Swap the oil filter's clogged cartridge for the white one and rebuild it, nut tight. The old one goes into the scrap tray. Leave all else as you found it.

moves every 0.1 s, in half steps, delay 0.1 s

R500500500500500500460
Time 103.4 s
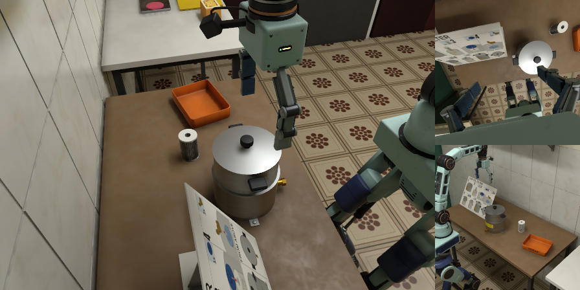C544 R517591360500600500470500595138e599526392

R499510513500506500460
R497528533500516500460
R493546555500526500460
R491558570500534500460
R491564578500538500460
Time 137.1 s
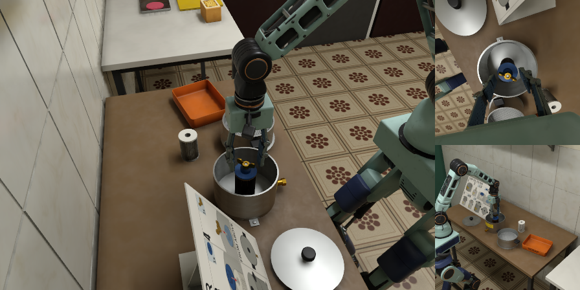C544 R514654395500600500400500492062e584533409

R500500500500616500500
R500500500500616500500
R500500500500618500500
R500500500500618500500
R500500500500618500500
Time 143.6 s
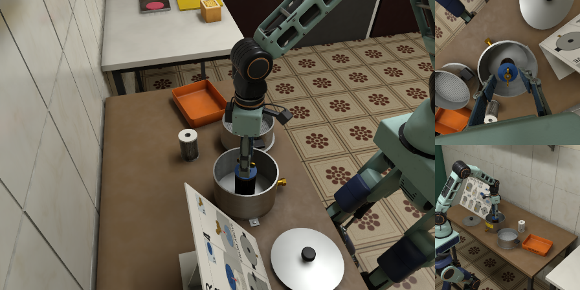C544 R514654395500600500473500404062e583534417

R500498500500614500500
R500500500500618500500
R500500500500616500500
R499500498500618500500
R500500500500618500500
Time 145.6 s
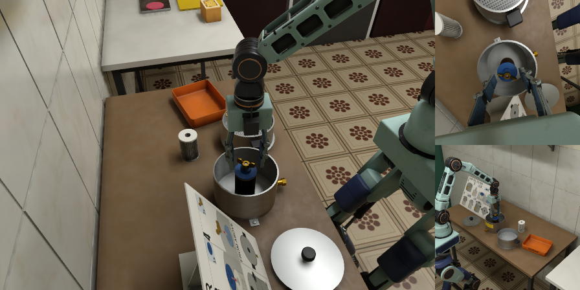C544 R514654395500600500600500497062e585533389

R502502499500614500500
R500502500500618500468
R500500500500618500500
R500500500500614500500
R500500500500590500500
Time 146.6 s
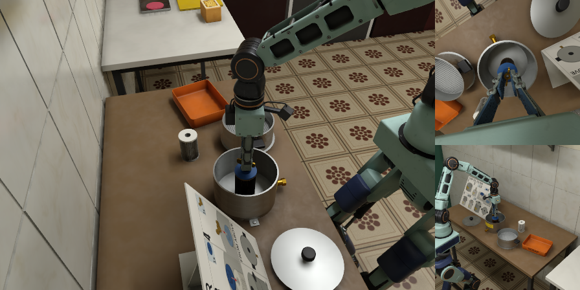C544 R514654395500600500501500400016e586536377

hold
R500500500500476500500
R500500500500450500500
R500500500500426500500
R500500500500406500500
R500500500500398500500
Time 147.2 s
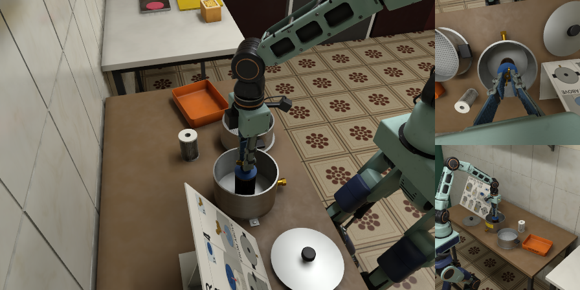C544 R514654395500600500543500410016e586535380

R500500500500396500500
R500500500500394500500
R500500500500398500500
R500500500500396500500
R500500500500394500500
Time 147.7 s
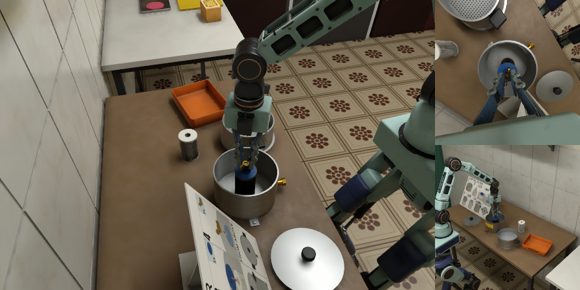C544 R514654395500600500599500486016e585533387

R502500499500392500500
R502500499500396500500
R500500500500396500500
R500500500500396500500
R500500500500394500500
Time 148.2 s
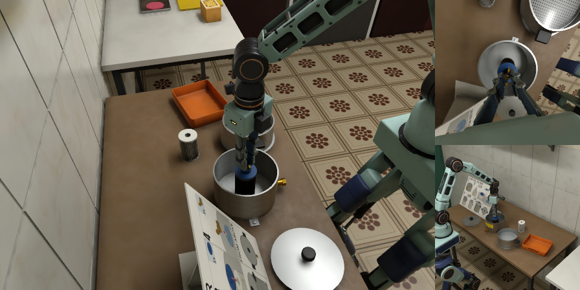C544 R514654395500600500565500576016e585532394

R500498500500398500500
R500494500500418500500
R500492500500440500500
R500494500500470500500
R500498500500490500500
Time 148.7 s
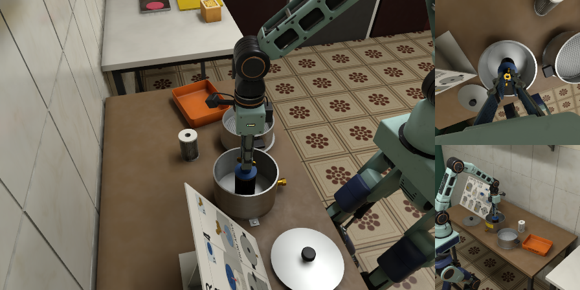C544 R514653395500600500494500600016e586532399

hold
hold
R500484500
R496468498500498500500
R477454491500484500500
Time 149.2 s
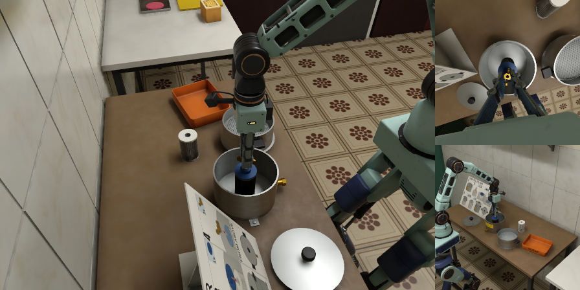C544 R513650395500600500492500600016e586531399

R454454480500468500500
R427480469502450499500
R410512461502438499500
R406538461500436500500
R412554464499440503500
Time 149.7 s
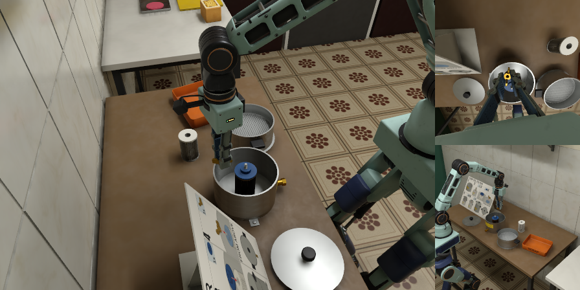C544 R496646388501600501452500588016e577537398

R431574471499450503500
R446592476499462503500
R460602483498474504500
R473604489499482503500
R487592494499490503500
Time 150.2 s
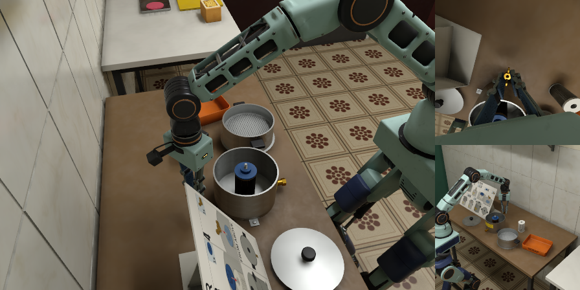C544 R480668381501600500423501563016e558556396

R496576498
R501550502
R501530502500500500523
R500516500500500500500
hold
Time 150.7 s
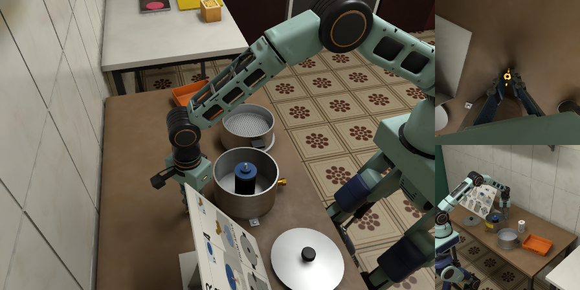C544 R479684381500600500421500561019e551565396

hold
hold
hold
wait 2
R500480500
R501456502500500500510
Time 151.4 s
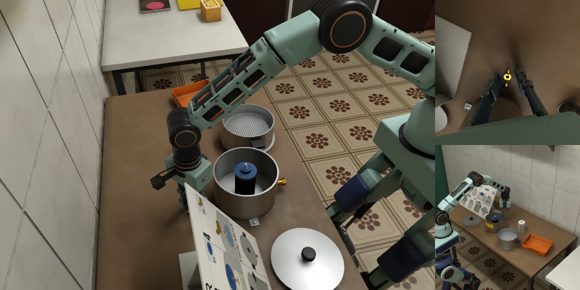C544 R479684381500600500421500561039e551565396

R504426502500502500500
R508406502500504500500
R519398507500508500500
R533400514500512500500
R553416523501520497500
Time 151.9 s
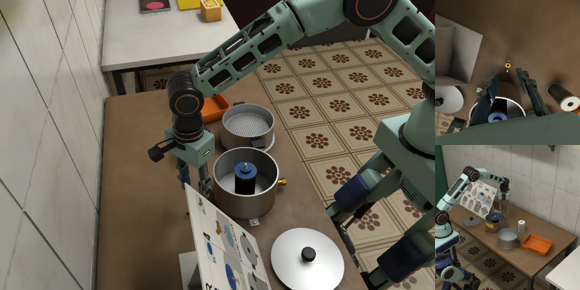C544 R482660382499600500424499565049e559554397

R572430530501528497500
R585448535499534498500
R593464540499538498500
R591494541501538497500
R583522536501534497500
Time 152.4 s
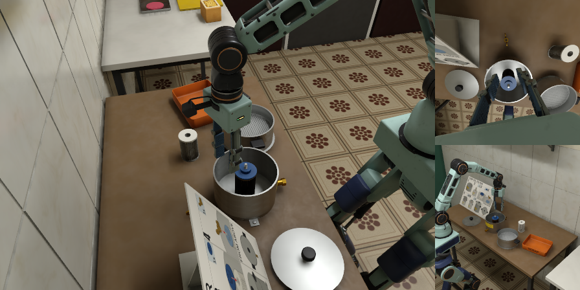C544 R504645391499600500446500584049e580535400

R556544523501522497500
R524554511501510497500
R506550501
R500532500
R500514500
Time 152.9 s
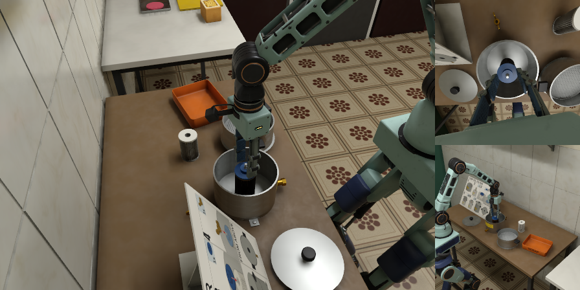C544 R514657395500600500459500591049e584533401

R500504500
hold
R500498500500500500468
R500500500
hold
hold
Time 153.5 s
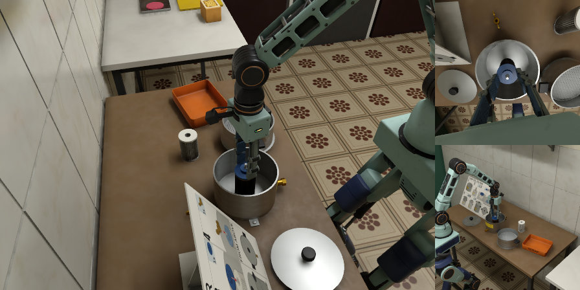C544 R514658395500600500458500591042e583533401

hold
hold
hold
hold
R500482500
R500464500
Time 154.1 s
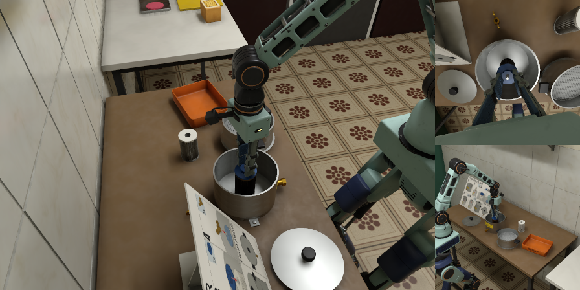C544 R514658395500600500458500591027e583533401

R500454500
R497452502
R481446508
R462448515500500500500
R437474524
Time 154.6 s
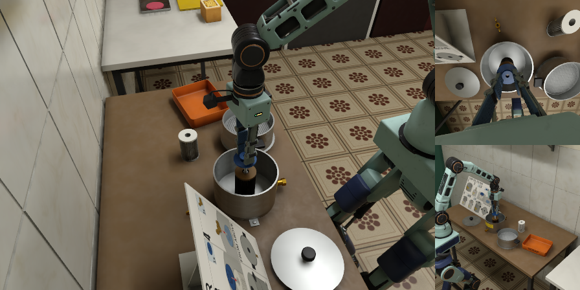C544 R512645396500600500458500591027e588530401

R416504533
R410526535
R414538532
R421550530
R429562527
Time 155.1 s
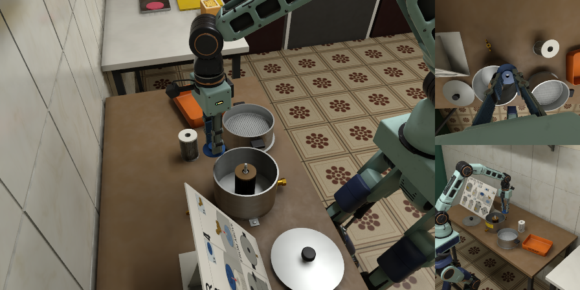C544 R491646404501600500458501591027e571541404

R443578523
R459590517
R472594511
R479594509
R486578504
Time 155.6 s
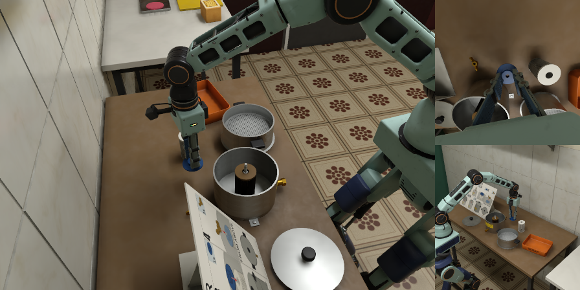C544 R477668409501600500458501591027e555558406

R496558501
R500538500
R502526499501500502522
R500514500
R500504500
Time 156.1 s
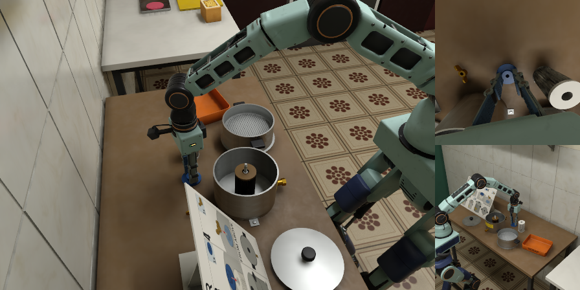C544 R476682410500600500458500591027e551566407

hold
hold
hold
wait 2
R500490500
R500476500500500500527
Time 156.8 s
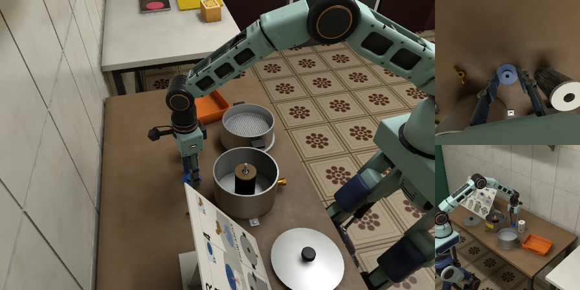C544 R476683410500600500458499591049e550566407

R500448500
R500422500
R500402500
R503400501
R508398497499500498500
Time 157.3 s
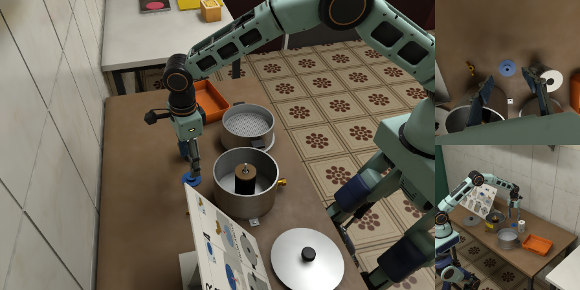C544 R476667410499600500458499591076e555558406

R517402494
R542418484
R568440472
R584454467
R591464464
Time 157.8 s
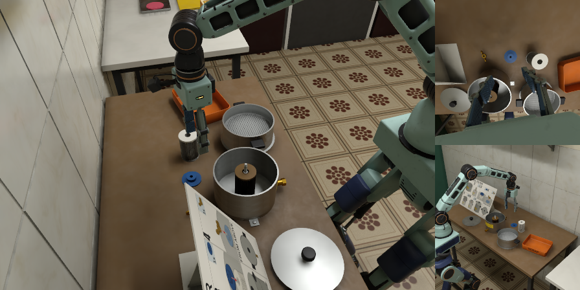C544 R485643407499600500458500591076e568544405

R591482464
R591500464
R582530468
R565558475
R533582485
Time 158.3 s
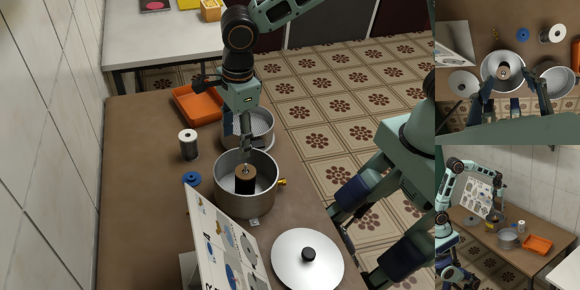C544 R509641397499600500459499591076e588530402

R513592494
R502584499
R500562500
R500542500
R500526500
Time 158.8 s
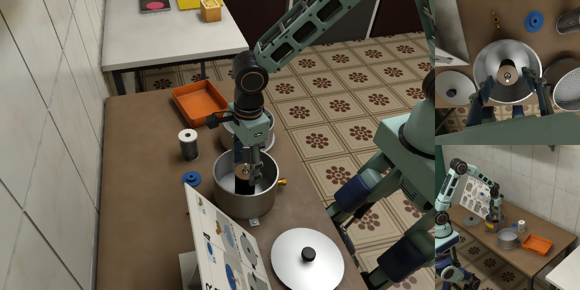C544 R514662395500600500458500591076e580535401

hold
R500502500
hold
R500500500500500500468
hold
